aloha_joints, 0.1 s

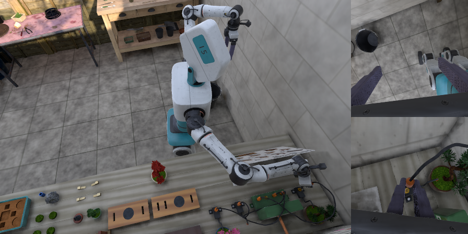R joints 91 59 -100 73 73 -52 37, 661 -482 159, 54 -15 -83, -26 -97 0, 17. L joints 0 129 33 109 -41 102 -144, 309 314 441, 0 0 -100, 0 -100 0, 128. Torso joints 397. Base. Camera -16 -761 1273, -4 56 -83, 100 -2 -6
[-0.002, 2.255, 0.583, 1.898, -0.721, 1.776, -2.509, 1.00, 1.581, 1.022, -1.750, 1.267, 1.273, -0.902, 0.650, 0.13, 0.397, 0.000, 0.000, 0.000]

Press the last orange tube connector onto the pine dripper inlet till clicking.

[-0.002, 2.257, 0.585, 1.895, -0.719, 1.778, -2.510, 1.00, 1.533, 1.002, -1.809, 1.240, 1.258, -0.805, 0.689, 0.00, 0.396, 0.000, 0.000, 0.000]
